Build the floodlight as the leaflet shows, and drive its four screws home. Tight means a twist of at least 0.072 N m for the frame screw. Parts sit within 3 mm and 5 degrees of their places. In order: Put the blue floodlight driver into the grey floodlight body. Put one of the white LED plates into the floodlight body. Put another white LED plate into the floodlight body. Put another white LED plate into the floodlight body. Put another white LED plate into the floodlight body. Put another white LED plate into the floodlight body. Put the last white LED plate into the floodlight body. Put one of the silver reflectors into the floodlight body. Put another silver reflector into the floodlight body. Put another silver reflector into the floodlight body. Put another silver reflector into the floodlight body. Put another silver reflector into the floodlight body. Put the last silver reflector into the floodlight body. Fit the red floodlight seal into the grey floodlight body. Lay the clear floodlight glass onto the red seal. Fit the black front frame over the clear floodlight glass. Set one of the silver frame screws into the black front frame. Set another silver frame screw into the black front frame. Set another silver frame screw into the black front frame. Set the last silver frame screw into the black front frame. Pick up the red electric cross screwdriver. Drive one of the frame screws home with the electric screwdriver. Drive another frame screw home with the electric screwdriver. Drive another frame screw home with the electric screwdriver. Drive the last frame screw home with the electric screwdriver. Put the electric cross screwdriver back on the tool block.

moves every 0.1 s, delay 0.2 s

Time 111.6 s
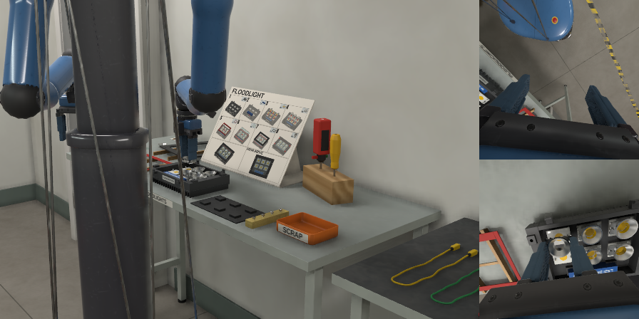C515 R457622714500600500564500423037e477558638 L381597669500600500400500509094e371554591

R501506499501500499500
R501511499502500498500
R500510500
R500508500
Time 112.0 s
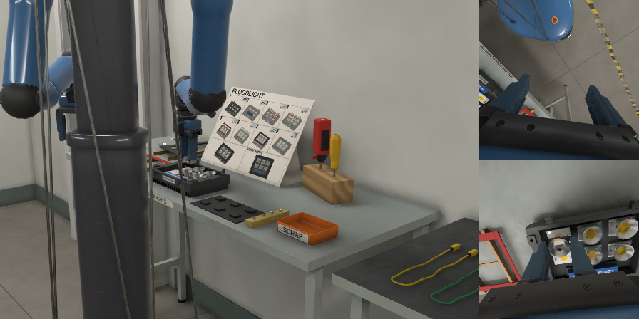C515 R457625714502600501564500423037e477559637 L381597669500600500400500509094e371554591

R500507500
R500507500
hold
hold
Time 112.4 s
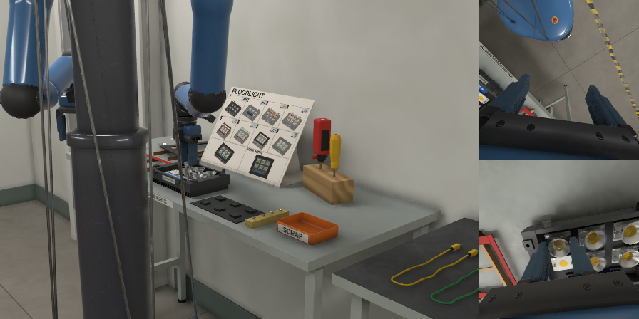C515 R457628714502600502564500423037e477558637 L381597669500600500400500509094e371554591

hold
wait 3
R500499499
hold
hold
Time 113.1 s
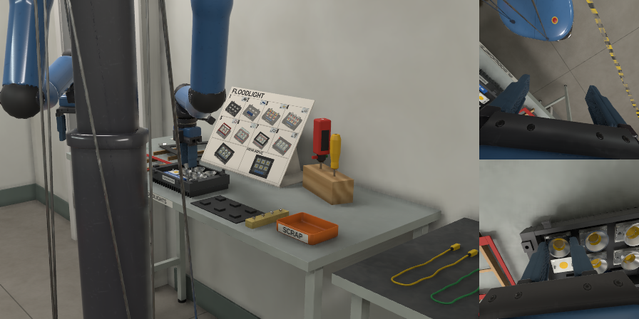C515 R457628714502600502564500423037e477558637 L381597669500600500400500509094e371554591

R500500500500500500510
R500500500500500500506
hold
hold
hold
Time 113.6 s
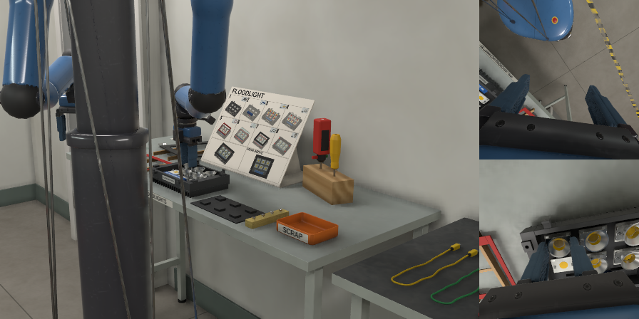C515 R457628714502600502564500423045e477559637 L381597669500600500400500509094e371554591

hold
R500493500
R500487499
R500484499
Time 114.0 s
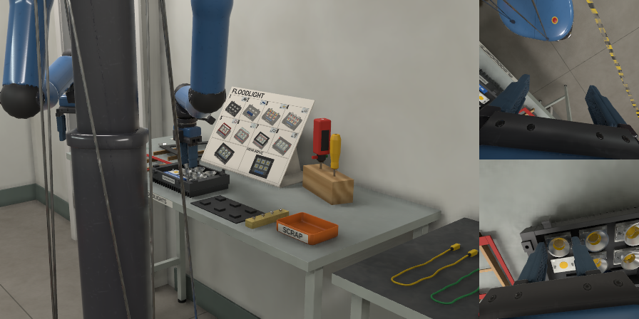C515 R457626714502600502564500423043e477559637 L381597669500600500400500509094e371554591

R499483499499500501510
R499485499498500502500
R500488500
R500492501
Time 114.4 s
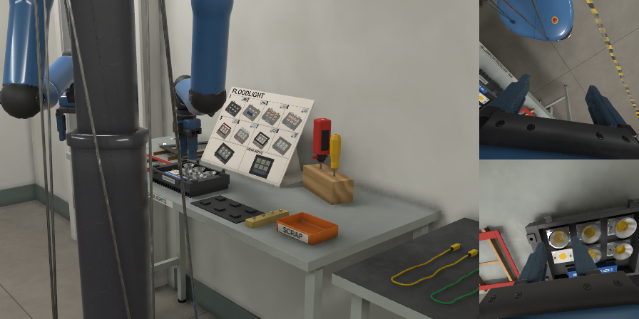C515 R456620714500600501564500423043e478559637 L381597669500600500400500509094e371554591

R500497500
hold
hold
hold
hold
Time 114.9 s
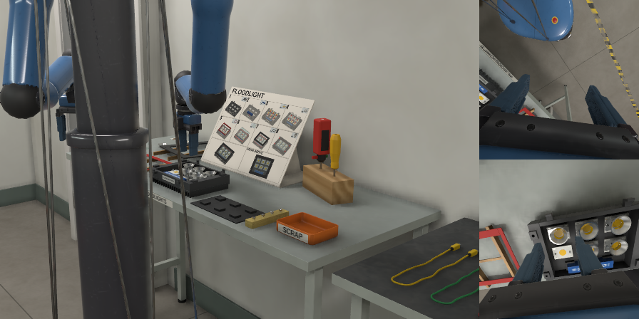C515 R456618714500600500564500423053e478559637 L381597669500600500400500509094e371554591

B501501500
B504505500
B509509500
B514514500
B519519500
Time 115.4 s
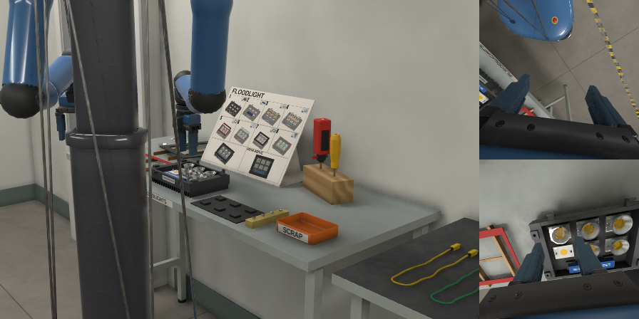C515 R454618716500600501564500423053e476559639 L379597671500600500400500509094e369554593

B523523500
B526526500
B529530500
B533533500
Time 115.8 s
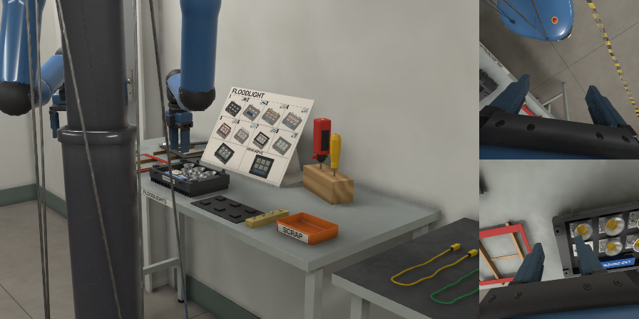C515 R446618727500600500564500423053e467559649 L371597682500600500400500509094e360554604

B536535500
B538537500
B539539500
B540541500
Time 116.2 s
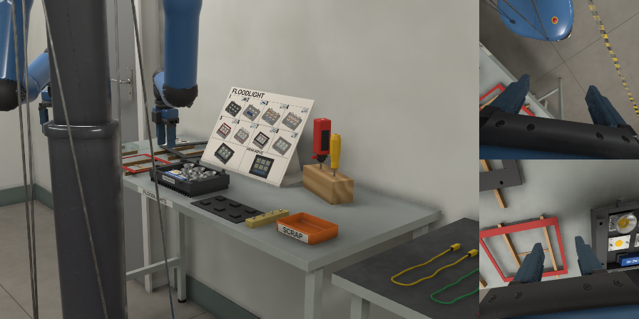C515 R432618743500600500564500423053e453559666 L356597698500600500400500509094e346554621

B541541500
B541541500
B540540500
B538539500
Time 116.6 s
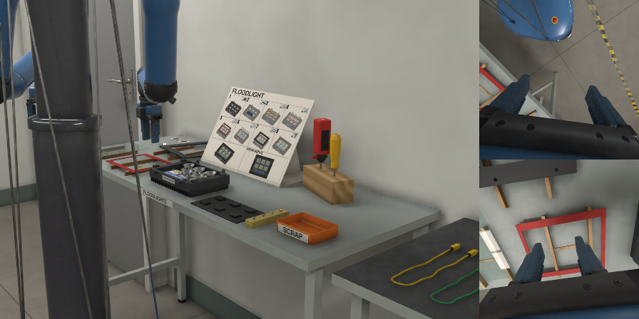C515 R415618763500600500564500423053e436559686 L340597718500600500400500509094e329554640

B537537500
B535535499
B532532499
B529529500
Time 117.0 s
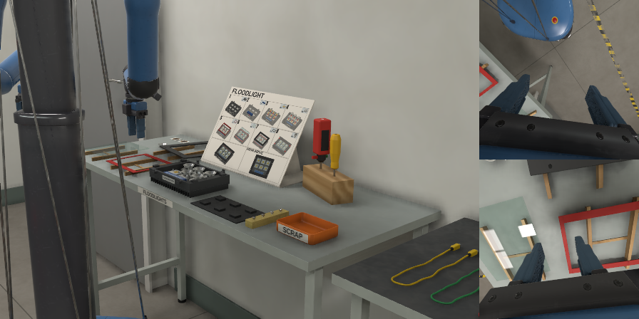C515 R400618782500600500564500423053e421559704 L324597737500600500400500509094e314554659

B525525500
B521521500
B517517500
B513513500
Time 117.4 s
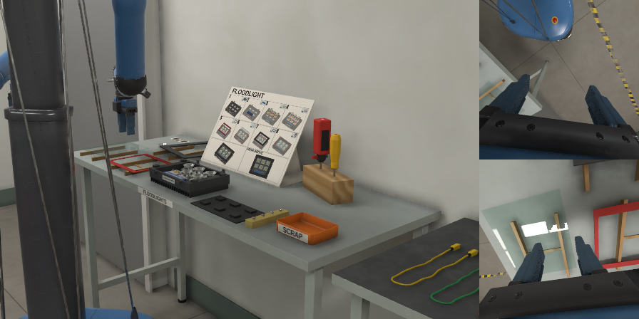C515 R389619794500600500564500423053e410559717 L314597749500600500400500509094e304554671

B508508500
hold
hold
hold
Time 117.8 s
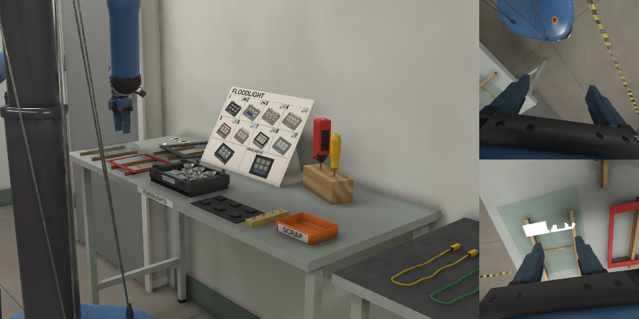C515 R385619799500600500564500423053e407559721 L310597754500600500400500509094e300554675

hold
hold
hold
R511503509
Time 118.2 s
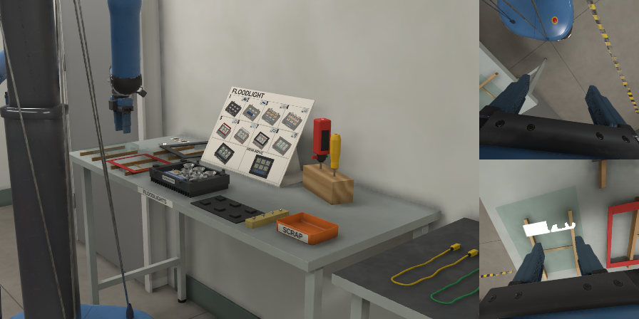C515 R386618798500600500564500423053e407559721 L311597753500600500400500509094e300554675

R525505517
R536507524
R543509529
R545510531
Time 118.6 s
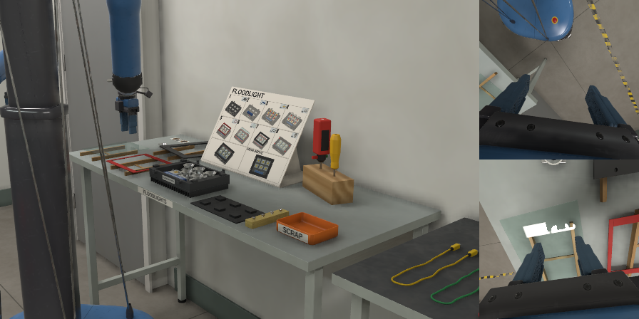C515 R395621805500600500564500423053e408557726 L311597753500600500400500509094e300554675

R544510531
R539508528
R532506522
R520507514
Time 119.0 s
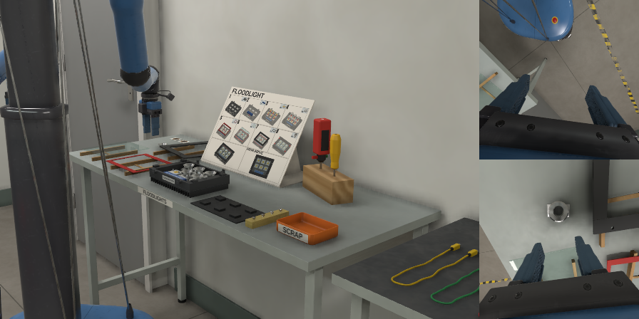C515 R415625818500600500564500423053e413553739 L311597753500600500400500509094e300554675

R509508506
R503505501
hold
hold
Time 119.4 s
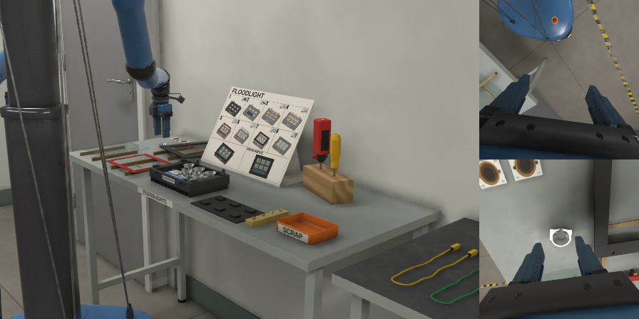C515 R420628822500600500564500423053e415550744 L311597753500600500400500509094e300554675

R500507500500510500500
R500514500500520500500
R500515499500515500500
R500514498500505500500
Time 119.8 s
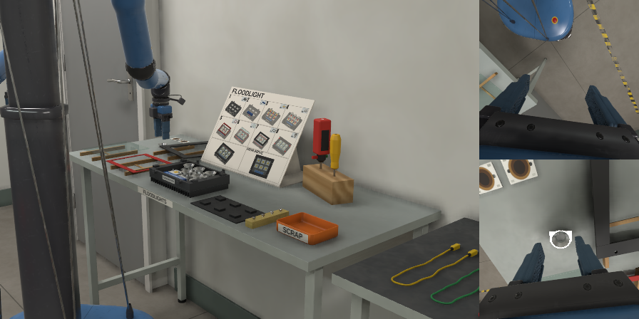C515 R420631822500600500552500414053e415549745 L311597753500600500400500509094e300554675

R500511499500501500500
R500507500500500500475
R500503500
hold
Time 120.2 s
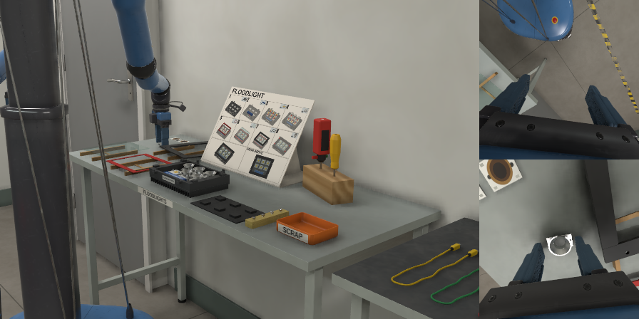C515 R420636821500600500547500412053e416548747 L311597753500600500400500509094e300554675

hold
hold
hold
hold
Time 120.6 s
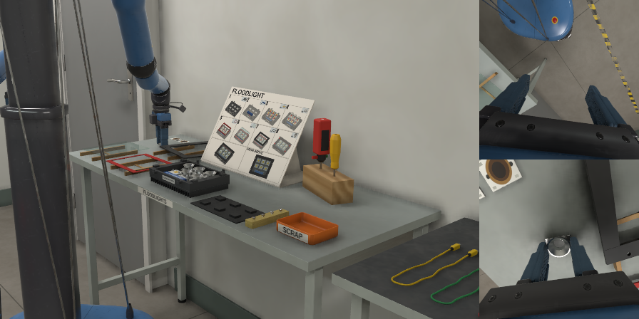C515 R420637821500600500548500412037e416548747 L311597753500600500400500509094e300554675

hold
hold
hold
R501500500
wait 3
R500484495500499500500
R499470487500497500500
R497475467500494500500
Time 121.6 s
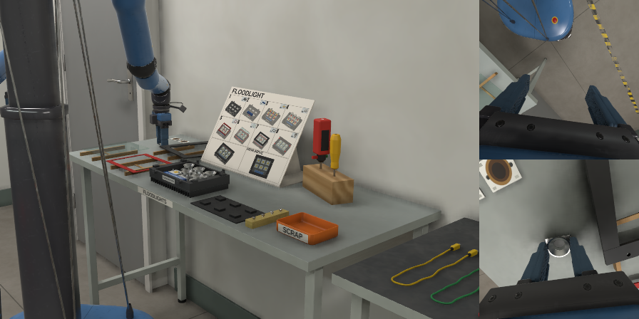C515 R421634821500600500548500412037e415550745 L311597753500600500400500509094e300554675

R495485447500491500500
R494490438500489500500
R494491438499489500500
R494492438499489500500
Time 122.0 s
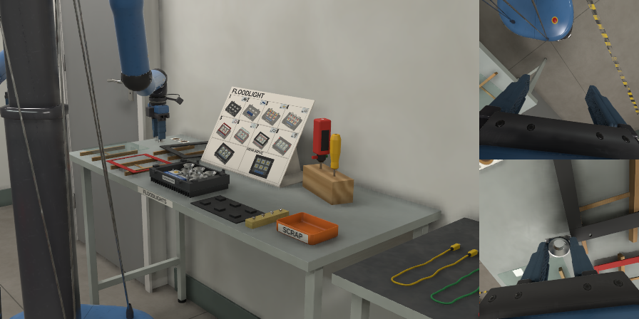C515 R419625801500600501559501419037e414559721 L311597753500600500400500509094e300554675

R494492438499488500500
R494492438499488500500
R495491438499489500500
R495491440499490500500
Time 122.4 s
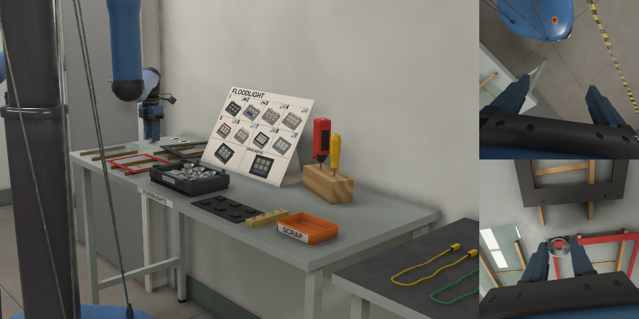C515 R416621774500600500572500431037e412561693 L311597753500600500400500509094e300554675

R495492445499490500500
R496494456500492500500
R497496470500496500500
R499498485
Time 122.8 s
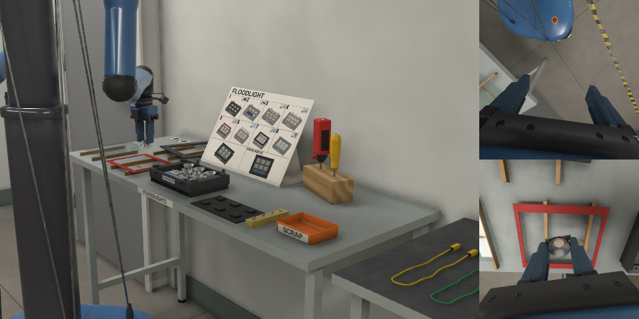C515 R414618750500600500581500442037e411556670 L311597753500600500400500509094e300554675

hold
hold
hold
B499499499
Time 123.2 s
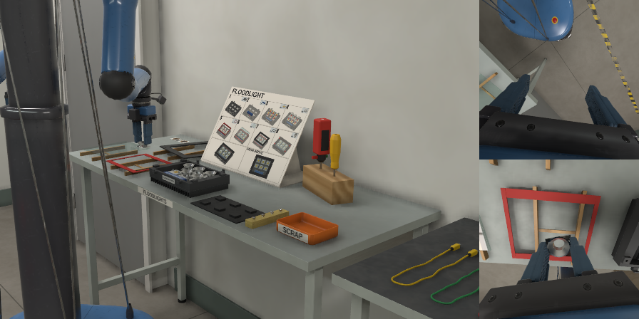C515 R414617746500600500582500442037e411554666 L311597753500600500400500509094e300554675

B496495492
B491488480
B484480467
B479474457
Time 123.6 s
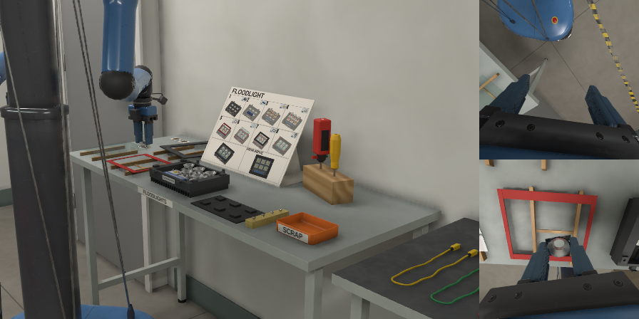C515 R417617743501600500580499440037e413554663 L314598753500600500401500512094e302554675

B476471451
B475470450
B477472453
B481477461
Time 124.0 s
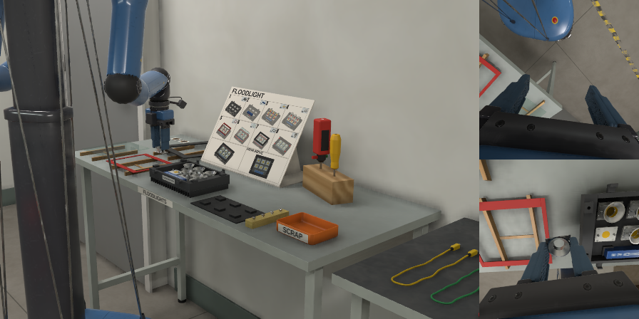C515 R437618721500600500571500429037e420554643 L337597746500600500403500526094e312554671

B487484472
B494493486
hold
hold
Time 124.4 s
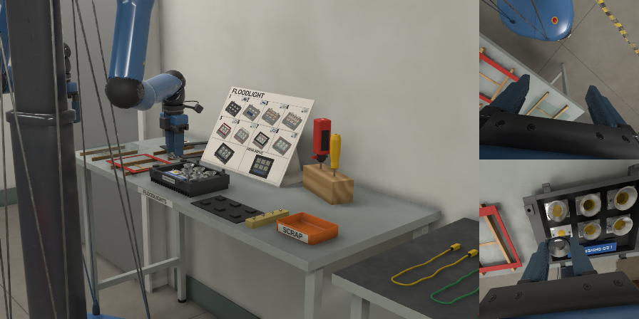C515 R447617707500600500564500423037e423554631 L349597740500600501406499535094e318554668

hold
hold
hold
hold
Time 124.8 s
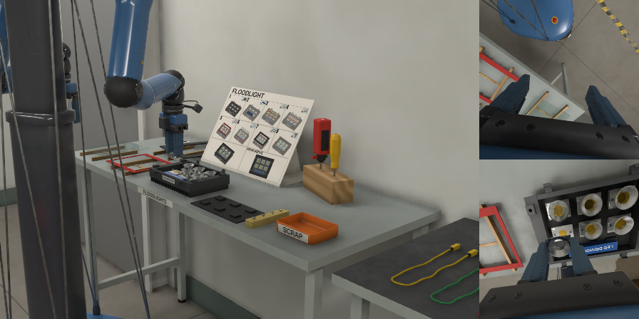C515 R446617708501600500564499423037e423554631 L348597742500600500406500535094e318554669

hold
R499500501
hold
hold
